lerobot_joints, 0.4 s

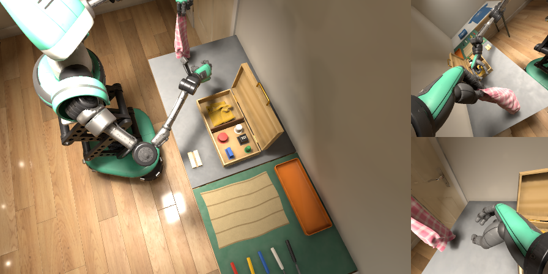R joints 49 49 -44 108 68 -42 58, 559 -65 177, -1 78 -62, 100 2 1, 32, tips 15 23 125, 24 70 125, 6 70 126, -10 40 66, -22 39 59. L joints 93 26 -46 69 100 -104 -47, 541 103 353, 0 0 -100, 8 100 0, 0, tips 14 -44 124, 24 -49 125, 7 -50 127, -10 -43 56, -22 -42 50. Torso joints 230. Base. Camera 311 -826 1230, 13 35 -93, 94 -34 0
{"right_j1.pos": 49.2, "right_j2.pos": 49.2, "right_j3.pos": -44.1, "right_j4.pos": 107.6, "right_j5.pos": 68.4, "right_j6.pos": -42.1, "right_j7.pos": 57.7, "right_grip.pos": 33, "right_thumb_x.pos": 15.4, "right_thumb_y.pos": 23.4, "right_thumb_z.pos": 124.6, "right_index_x.pos": 23.8, "right_index_y.pos": 70.5, "right_index_z.pos": 125.3, "right_middle_x.pos": 6.2, "right_middle_y.pos": 70.5, "right_middle_z.pos": 125.5, "right_ring_x.pos": -9.9, "right_ring_y.pos": 40.3, "right_ring_z.pos": 66.1, "right_little_x.pos": -21.6, "right_little_y.pos": 39.4, "right_little_z.pos": 59.0, "left_j1.pos": 92.7, "left_j2.pos": 26.3, "left_j3.pos": -45.6, "left_j4.pos": 69.1, "left_j5.pos": 99.8, "left_j6.pos": -104.1, "left_j7.pos": -47.0, "left_grip.pos": 0, "left_thumb_x.pos": 13.9, "left_thumb_y.pos": -44.0, "left_thumb_z.pos": 123.7, "left_index_x.pos": 23.6, "left_index_y.pos": -49.0, "left_index_z.pos": 125.3, "left_middle_x.pos": 6.7, "left_middle_y.pos": -50.0, "left_middle_z.pos": 126.9, "left_ring_x.pos": -10.0, "left_ring_y.pos": -43.3, "left_ring_z.pos": 55.7, "left_little_x.pos": -21.9, "left_little_y.pos": -41.7, "left_little_z.pos": 50.5, "t1.pos": 230.1, "forward.pos": 0.0, "left.pos": 0.0, "turn_left.pos": 0.0}

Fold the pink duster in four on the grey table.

{"right_j1.pos": 49.2, "right_j2.pos": 49.2, "right_j3.pos": -44.1, "right_j4.pos": 107.6, "right_j5.pos": 68.4, "right_j6.pos": -42.1, "right_j7.pos": 57.7, "right_grip.pos": 34, "right_thumb_x.pos": 15.3, "right_thumb_y.pos": 23.4, "right_thumb_z.pos": 124.7, "right_index_x.pos": 23.8, "right_index_y.pos": 70.4, "right_index_z.pos": 125.3, "right_middle_x.pos": 6.2, "right_middle_y.pos": 71.0, "right_middle_z.pos": 125.4, "right_ring_x.pos": -10.0, "right_ring_y.pos": 40.3, "right_ring_z.pos": 66.6, "right_little_x.pos": -21.5, "right_little_y.pos": 39.5, "right_little_z.pos": 58.5, "left_j1.pos": 92.7, "left_j2.pos": 26.3, "left_j3.pos": -45.6, "left_j4.pos": 69.1, "left_j5.pos": 99.8, "left_j6.pos": -104.1, "left_j7.pos": -47.0, "left_grip.pos": 0, "left_thumb_x.pos": 20.0, "left_thumb_y.pos": -76.4, "left_thumb_z.pos": 105.4, "left_index_x.pos": 18.2, "left_index_y.pos": -32.2, "left_index_z.pos": 117.3, "left_middle_x.pos": 3.3, "left_middle_y.pos": -30.8, "left_middle_z.pos": 114.3, "left_ring_x.pos": -10.1, "left_ring_y.pos": -43.5, "left_ring_z.pos": 55.6, "left_little_x.pos": -21.4, "left_little_y.pos": -41.4, "left_little_z.pos": 50.6, "t1.pos": 230.1, "forward.pos": 0.0, "left.pos": 0.0, "turn_left.pos": 0.0}
